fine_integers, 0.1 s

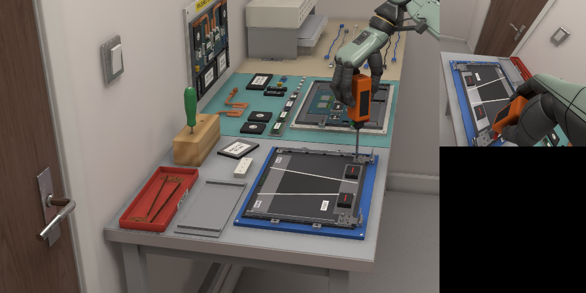R 369 -219 174, -2 1 -100, 98 20 -2, 35, tips 18 27 148, 31 81 150, 8 83 150, -13 51 67. Base. Camera 883 1238 753, -11 -90 -42, -99 14 -5
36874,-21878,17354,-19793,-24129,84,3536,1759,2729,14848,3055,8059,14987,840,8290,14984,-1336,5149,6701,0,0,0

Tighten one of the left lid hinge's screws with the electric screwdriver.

36816,-21853,17934,-18729,-25061,44,2001,2475,7435,12941,2838,5942,14250,749,6013,13987,-1332,5141,6698,-22,0,-1
